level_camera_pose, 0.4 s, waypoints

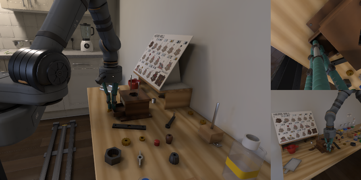R -100 346 671, 1 100 1, 95 -2 31, 10. Base. Camera 381, 1 36 93, 100 -4 0
R475587418501600501595498531010 B500500500

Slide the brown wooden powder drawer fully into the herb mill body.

R478586419502600502595497531000
